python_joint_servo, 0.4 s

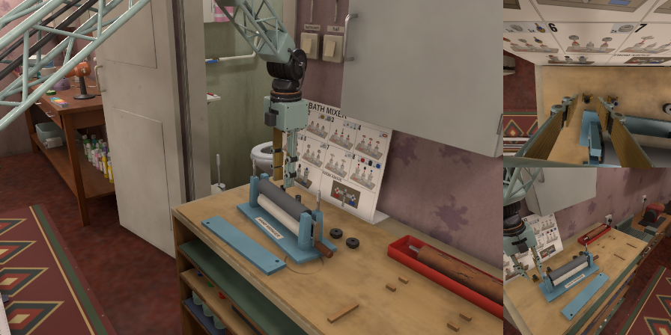R joints -13 53 77 0 50 23, 944 205 85, 0 0 -100, -18 -98 0, 49. Torso joints 164. Base. Camera 151 -632 591, 58 72 -38, 78 -62 0
arm.servo_j([-0.221, 0.933, 1.340, -0.001, 0.869, 0.399])
arm.gripper.move(0.049)
torso.move(0.164)
base.move(0.000, 0.000, 0.000)

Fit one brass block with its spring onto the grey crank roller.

arm.servo_j([-0.220, 0.968, 1.348, -0.001, 0.825, 0.397])
arm.gripper.move(0.046)
